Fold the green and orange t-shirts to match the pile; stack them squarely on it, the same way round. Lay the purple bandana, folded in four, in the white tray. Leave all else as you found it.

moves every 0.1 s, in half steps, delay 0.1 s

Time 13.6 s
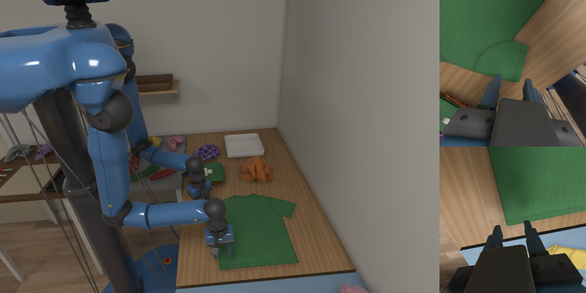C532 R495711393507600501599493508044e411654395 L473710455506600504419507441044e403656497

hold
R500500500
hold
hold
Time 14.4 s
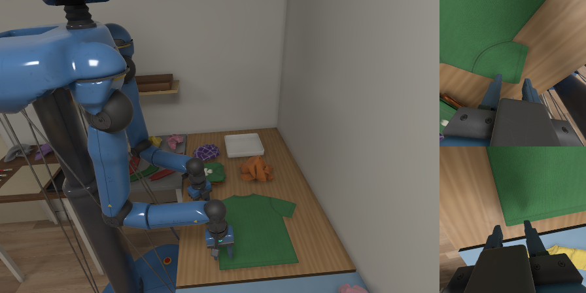C532 R496713392507600500599493507044e411654395 L473713455505600504419507441041e404656497

R500534496 L500534500
R500530496 L500530500
R501524498 L500524500
R501520498 L500520500
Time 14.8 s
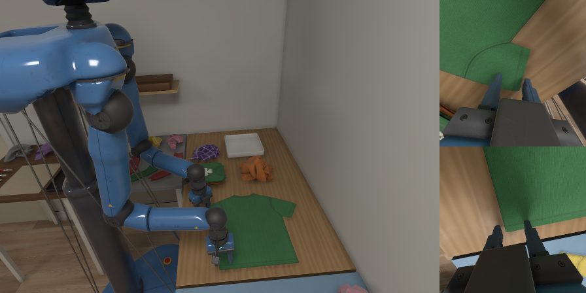C532 R496721391507600500599493507044e412654395 L474720455505600504419507441041e404656497

R501516498 L497516501
R500510500 L500510500
R500508500 L500508500
R498508499 L500506500
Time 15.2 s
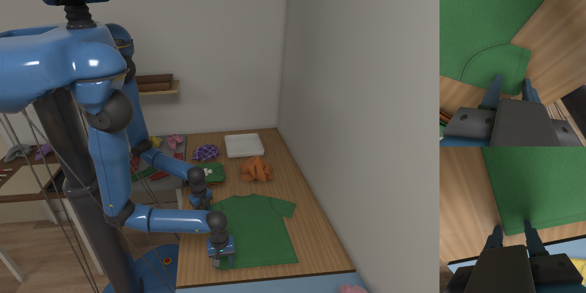C532 R496724391507600500599493507044e413654395 L473724455505600504419507441041e404656497

R498506499 L500506500
L500504500
R500502500 L500502500
hold
L500502500
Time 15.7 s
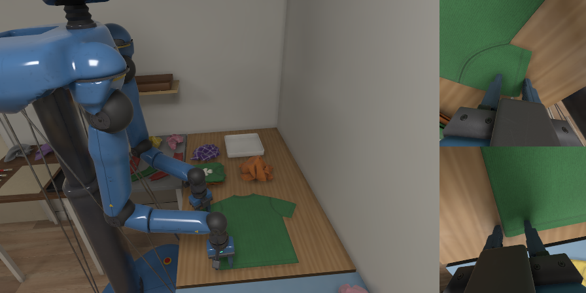C532 R496725391507600500599493508044e413654396 L473725455505600504419507441041e404656497

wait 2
L500504500
R502504501
R502506501 L500506500
L500508500
R502508501
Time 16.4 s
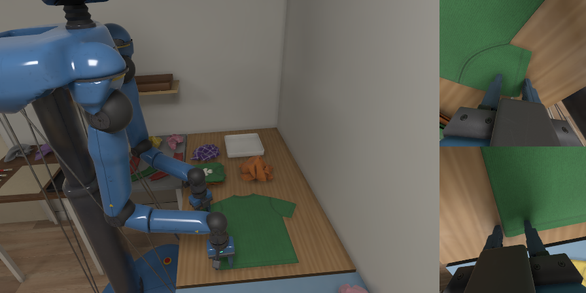C532 R496725391507600500599493508044e413654395 L473725455506600504419507441041e404655497

hold
hold
R502508501501500498494 L500508500500500500497
hold
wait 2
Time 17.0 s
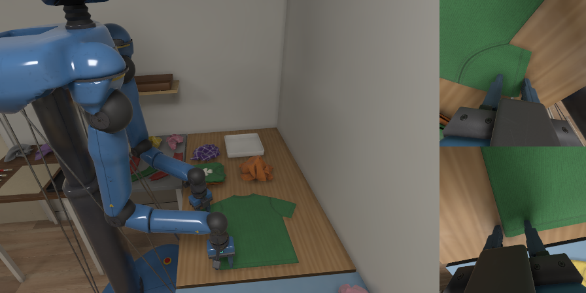C532 R496725391507600500599493508044e413654395 L473725455505600503419506441038e404656497

hold
hold
R506506502501500498495 L502508501501500498496
hold
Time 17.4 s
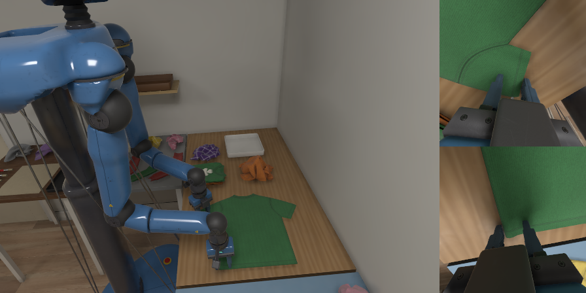C532 R495725391506600500600494508035e413654395 L473725455506600503419506441034e404656497

hold
L501506503
R504506500499500497495 L501506503502500501495
hold
L502506501
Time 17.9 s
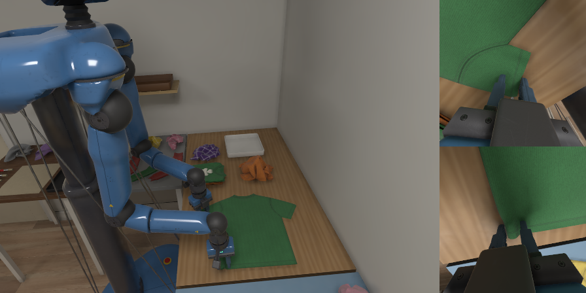C532 R496725391507600500599493508029e413654395 L473725455505600504419507441029e404656497

hold
R504506500500502500496 L502506501501500498496
hold
hold
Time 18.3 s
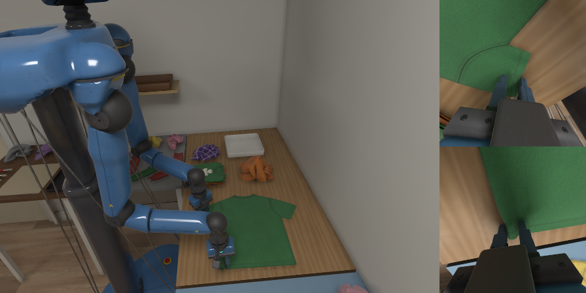C532 R496725391507600500600493507025e413654395 L473725455506600504419507441025e404656497

hold
R503506499501500498496 L502506501500500500496
hold
R500506500
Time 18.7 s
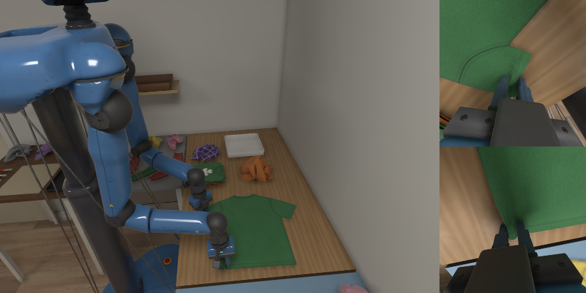C532 R496725391507600501599493507021e413654395 L473725455506600504419507441021e404656497

hold
R500506500500500500496 L501506503500500500496
hold
hold
hold
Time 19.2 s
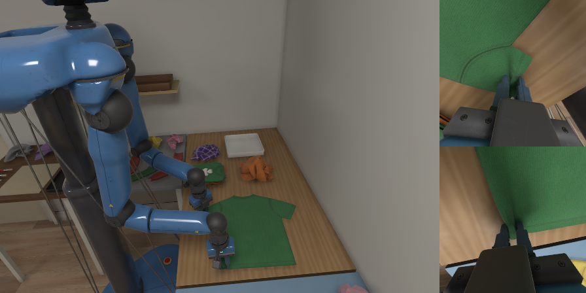C532 R496725391508600500599492507017e413654396 L473725455506600503419507441018e404656497

R500506500501500503496 L500504500502500501496
hold
hold
hold
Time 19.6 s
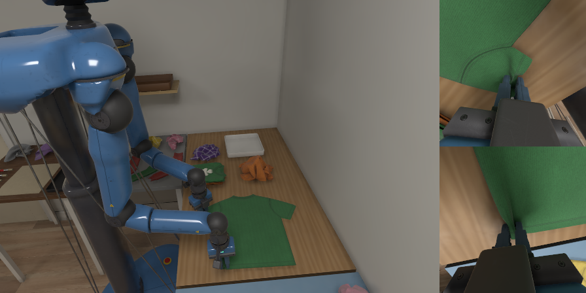C532 R496725391507600501599493507014e414654395 L473725455505600504419507441014e404656497

R497506501500500500493 L502504501500500500493
R497506501500500500493 L502504501500500500493
L499504502
hold
hold
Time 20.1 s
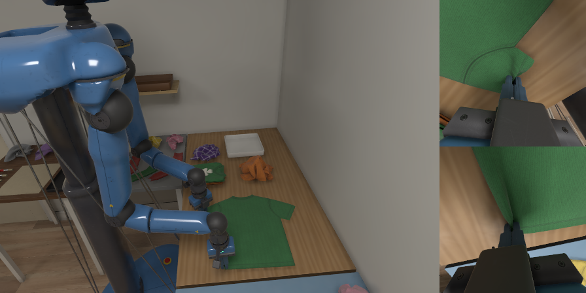C532 R496725391508600500599492507005e413654395 L473725455506600504419507441005e404656497

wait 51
R496502500 L497500501
R493496500 L494496501
R492494502 L493492503
R492492502 L492492502
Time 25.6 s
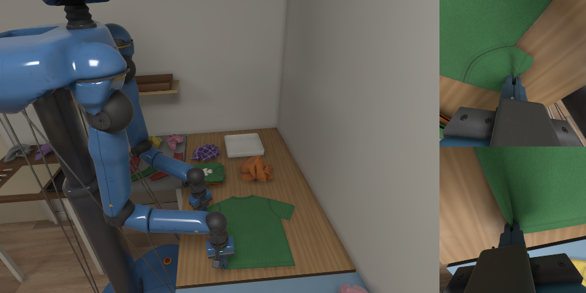C532 R495724391507600501599493507005e412654396 L473724456505600504419507441005e403656497

R489494502 L489494502
R486498503 L486498503
R485500502 L485500502
R482498503 L483498504
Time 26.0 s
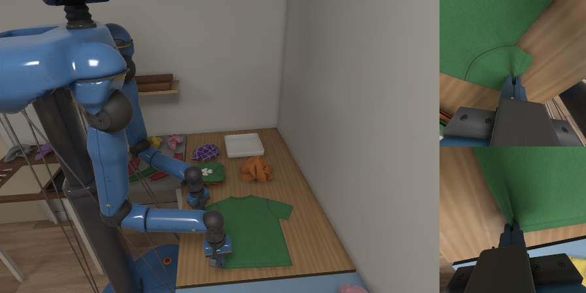C532 R493724392507600501599493507005e410654396 L470723456506600504419507441005e402656498

R481498504 L481498504
R478500505 L476500504
R473500505 L473500505
R472498506 L472500506
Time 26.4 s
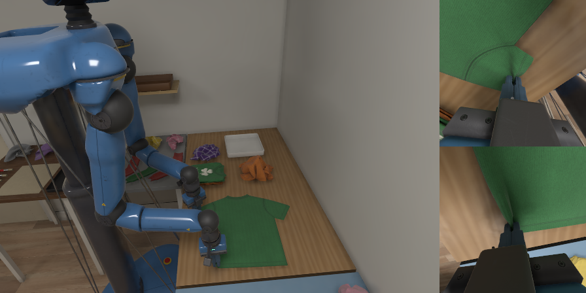C532 R488723393507600501599493507005e404652395 L465723457506600504419507441005e397655502

R470500507 L470500507
R468500506 L467498507
R464500508 L464500508
R461500509 L462500507
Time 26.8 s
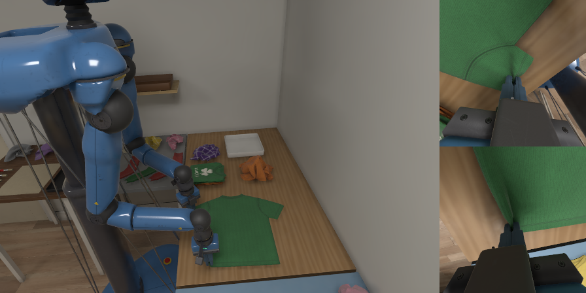C532 R480723394507600501599493507005e397650395 L457723459506600504419507441005e392655506

R460500508 L460500508
R462500507 L461500509
R476498504 L478500505
R492500502 L492500502
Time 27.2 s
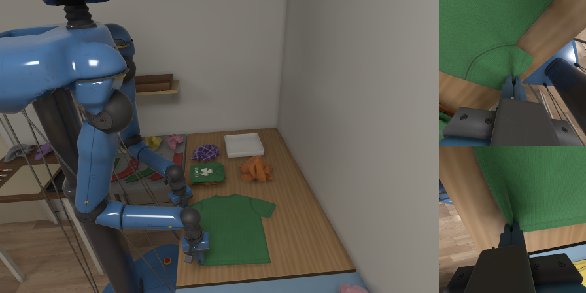C532 R473723396507600501599493507005e392647394 L450723460506600504419507441005e388654510

hold
hold
hold
hold
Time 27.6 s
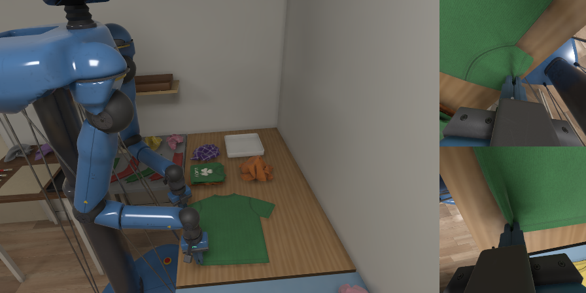C532 R473723396507600501599493507005e391647394 L450723460505600504419507441005e388654511

L500500500
R500498500499500502500 L503494499499504502500
R502494501500500504500 L506484499500510504500
R503490499500500507500 L509478501500516507500
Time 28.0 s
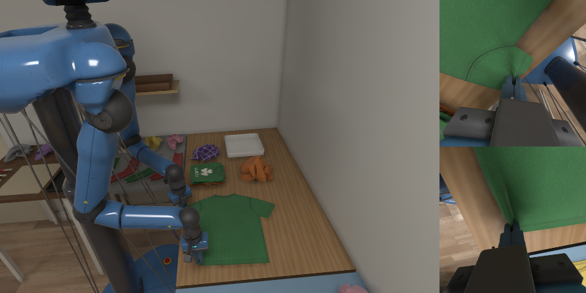C532 R473723396506600500600494507005e391647393 L450721460504600503417505444005e388654510

R503490499499500509500 L512474500499518509500
R504488500499500509500 L514470500499518509500
R504488500500500507500 L518468502500516507500
R504488500500500507500 L521466501500516507500
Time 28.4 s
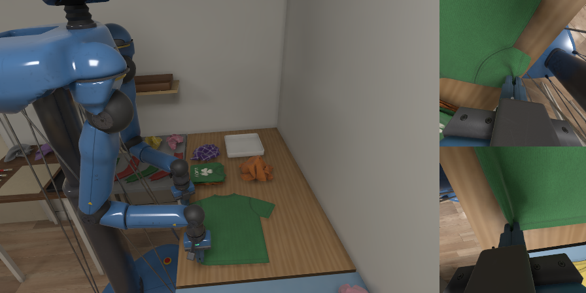C532 R474720396500600500600500507005e395649394 L454715460498600503410500456005e391655507

R507486500500500507500 L523466501499518509500
R507486500500500507500 L529466502499518509500
R507488500499500509500 L532466501500518507500
R510488499497500508500 L535468501500518507500
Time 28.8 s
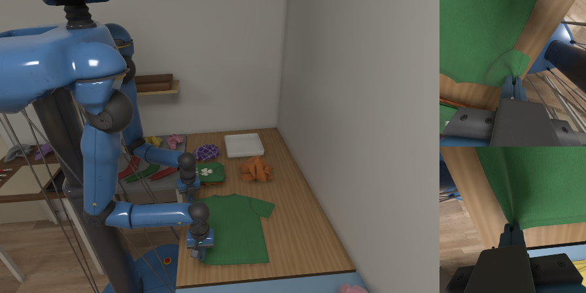C532 R475718396495600500600505507005e398650394 L459708461493600502406494467005e395655503

R512488500498500506500 L539472501499518509500
R511490502500500507500 L544474502499518509500
R511492502500500507500 L546478503500516507500
R512492500500500507500 L547482501500516507500
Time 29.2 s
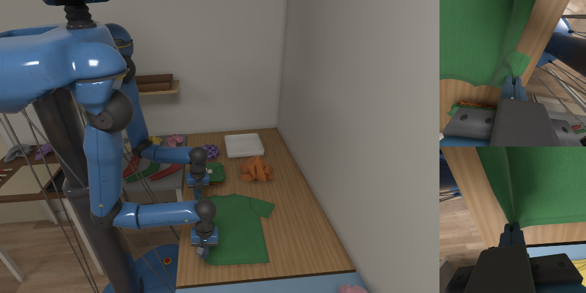C532 R477715396489599499599511507005e403652394 L468702461487599503403488481005e404656497

R513494499500500507500 L549490500500518507500
R514498500500500507500 L551498502500518507500
R512500500499500509500 L551504502500518507500
R512500500499500509500 L550504503500518507500
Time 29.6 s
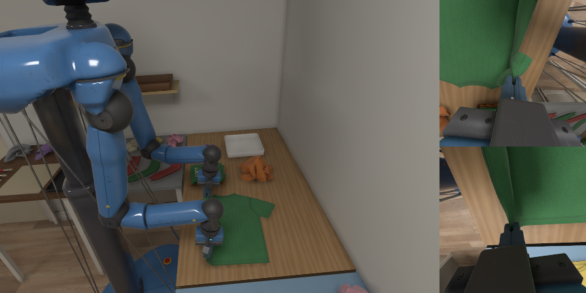C532 R481714396483598499598517507005e411654394 L480701461481598506402481496005e419653491

R512502500500500507500 L547506504500518507500
R512504500498500506500 L544512502499518509500
R511506502498500506500 L542518501499516509500
R511508502500500507500 L539522501500516507500
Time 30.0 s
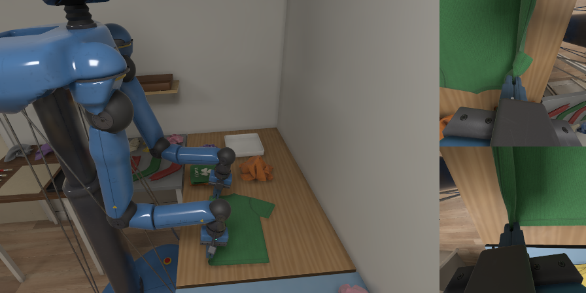C532 R483715396477597498597523507005e417655394 L491704462475597508404474509005e431650487

R509510501500500507500 L537526502498518506500
R508510498500500507500 L535530501498518506500
R507510500500500507500 L531532500500518507500
R507510500498500506500 L525530502500518507500
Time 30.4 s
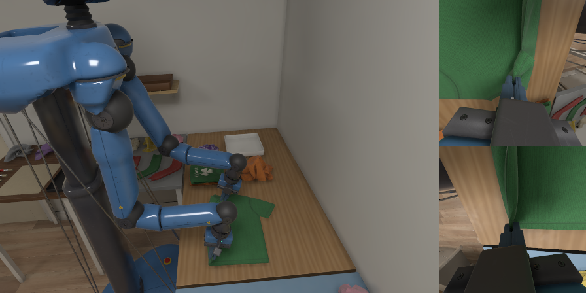C532 R485718396472596498596528507005e422655394 L498710462471595512408469522005e441645484

R504510500498500506500 L522530502498518506500
R504510500500500507500 L519530500498518506500
R504510500500500507500 L514528500500516507500
R503508499500500507495 L512524500500516507500
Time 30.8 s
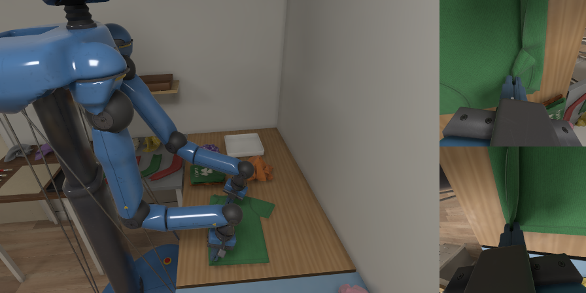C532 R486720396467594498594533507005e425656394 L502716463467593515413464533005e448641481

R502508501500500507500 L510522499497518508500
R500506500498500506500 L507516500498514506500
hold
L500500500
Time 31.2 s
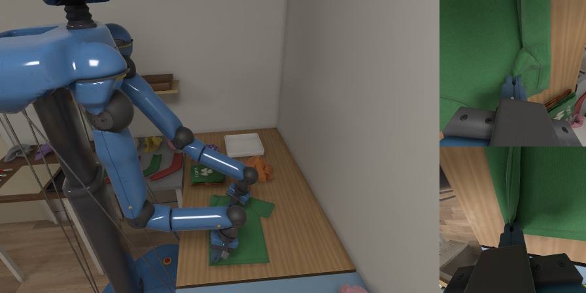C532 R487722396463593497592537506003e429656395 L504721463464592518419460542005e457634478

hold
hold
hold
hold
R504500500500500500510 L503500499500502500503
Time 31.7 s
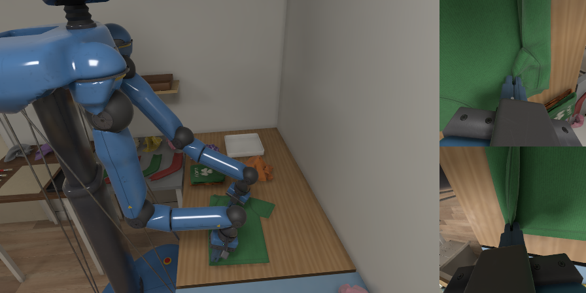C532 R486721396463593497593537506003e429656395 L504721463464592518419460542005e457634478

L504500498500502500508
R504498500 L505498496
R506498502500500500508 L505498496500500500514
R506498502 L505498496
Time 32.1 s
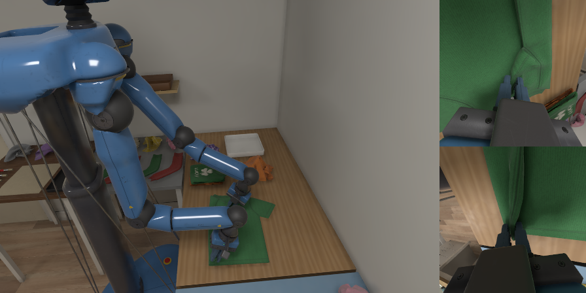C532 R487721396463593497593537506013e430656395 L505721462465592518419460543013e458633477

R504498500500500500507 L504498498500500500507
R506498499 L506498499
R507498500500500500506 L507498497500500500506
L507498497
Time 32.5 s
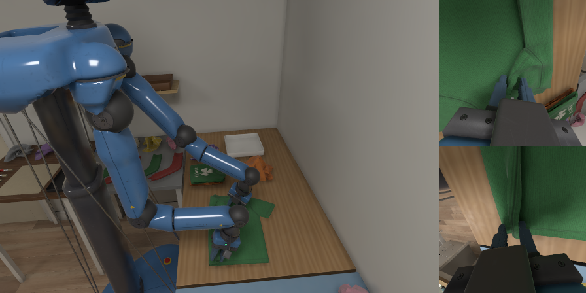C532 R489721397463593497593537506026e431656395 L506720462464592518419460543026e460631476

R504500500 L504500498
hold
L501498498
hold
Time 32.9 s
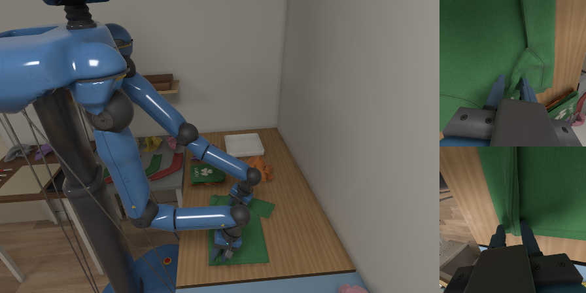C532 R490721397463593497593537506032e432656395 L507720461464592518419460543032e462628476

hold
R497502501501500491500 L497504501495498490500
R496504500502500482500 L495504504490498482500
R494502498502500475500 L489502507488500478500
R494502498502500471500 L491502504485500474500
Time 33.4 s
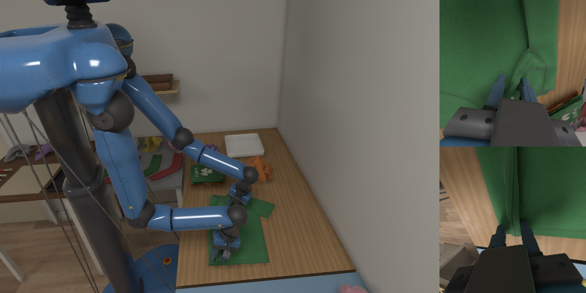C532 R489722396471596498596529507032e425655394 L507721461473595514416470544032e449640481

R496504500503500469500 L492504502485500472500
R501504498501500468500 L497504501484500469500
R504502498501500468500 L502504501484500469500
R506500499501500468500 L503502499483500470500
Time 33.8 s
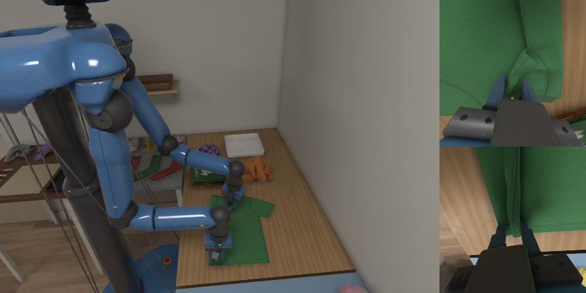C532 R489722396495600499600505507032e411654394 L505721462495600502412495546032e432650488

R507500500502500471500 L504500498485500474500
R506500502502500482500 L507500497492500483500
R507500500 L508502495
R512500500 L513502491
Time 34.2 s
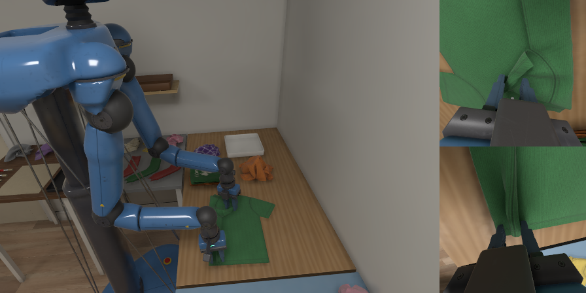C532 R490722396512599501599488507032e404652394 L506721462511599494412512546032e425652491

R516502501 L517502487
R519502500 L520500487
R522500499 L520500487
R523498501 L523500486
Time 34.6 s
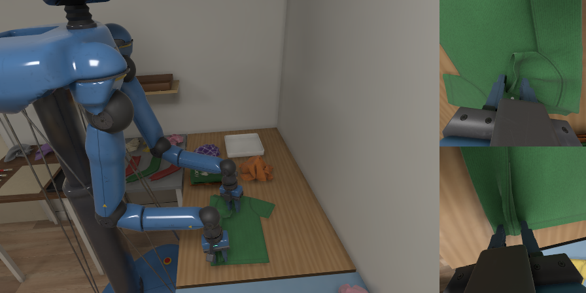C532 R494723396512599501599488507032e408653394 L510722459511599494412513546032e430650488

R524498503 L526500485
R525500502 L525500487
R525500502 L524500489
R523498501 L523498491
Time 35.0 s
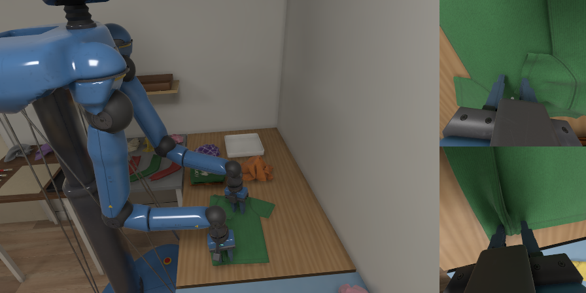C532 R499723397512599501599488507032e414654394 L516722456511599494412512546032e436648486

R521498501 L520496494
R521492501 L519492496
R519484500498500499503 L517486499500500500503
R519474500 L519474500
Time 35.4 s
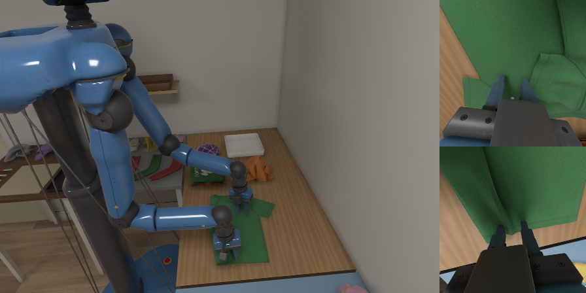C532 R504722397512599501599488507032e417655394 L520721455511599494412512546032e440646485

R519466500500500500504 L519466500500500500504
R519460500 L516462501
R516462501 L514464500
R509476501 L509478501
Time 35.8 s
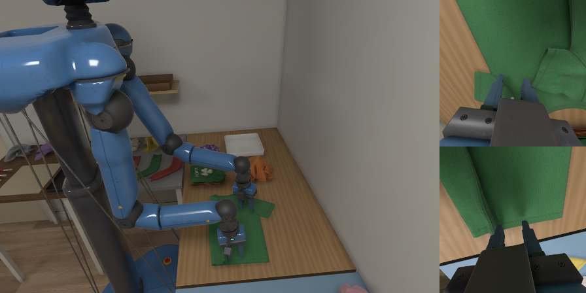C532 R508714397512599500599488507036e422655394 L524714455511599494412512546036e443644484

L502492501
hold
hold
hold
R500498500
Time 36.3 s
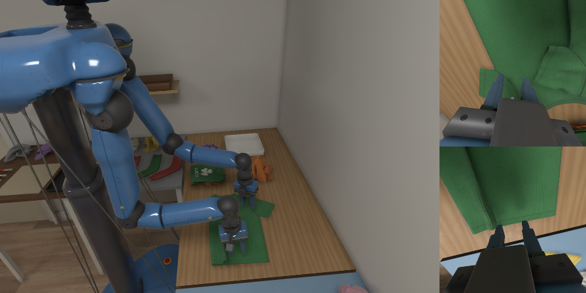C532 R509712397512599500599488507036e422655394 L525712455511599494412512546036e443644484

Re500510500 L500498500e500512500
Re500520500 Le497522501
Re502526501 Le497528501
Re503530499 Le497530501
